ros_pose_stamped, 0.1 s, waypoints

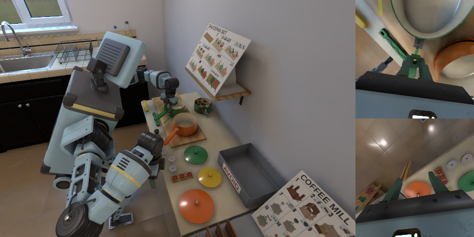R 299 -427 927, 0 0 -100, 41 91 0, 70. L 502 117 867, -18 5 -98, 63 -76 -15, 22. Base. Camera 252 -892 1602, 24 75 -62, 95 -31 -1
right_pose: {position: {x: 0.2991, y: -0.4270, z: 0.9275}, orientation: {x: -0.210, y: -0.978, z: 0.002, w: 0.002}}
right_gripper: {position: 0.0700}
left_pose: {position: {x: 0.5020, y: 0.1167, z: 0.8671}, orientation: {x: -0.937, y: -0.338, z: 0.074, w: 0.056}}
left_gripper: {position: 0.0223}
base: {forward: 0.0000, left: 0.0000, turn_left: 0.000}

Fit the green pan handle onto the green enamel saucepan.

right_pose: {position: {x: 0.2991, y: -0.4270, z: 0.9274}, orientation: {x: -0.210, y: -0.978, z: 0.002, w: 0.002}}
left_pose: {position: {x: 0.5161, y: 0.1298, z: 0.8625}, orientation: {x: -0.936, y: -0.339, z: 0.074, w: 0.053}}
left_gripper: {position: 0.0000}
base: {forward: -0.0004, left: 0.0008, turn_left: 0.000}
